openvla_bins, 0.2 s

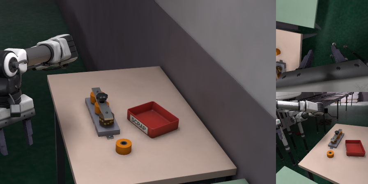R -314 137 1191, 6 91 40, -76 30 -57, 60. Camera 882, 5 -88 -48

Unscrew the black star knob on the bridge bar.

142 115 159 130 144 138 140
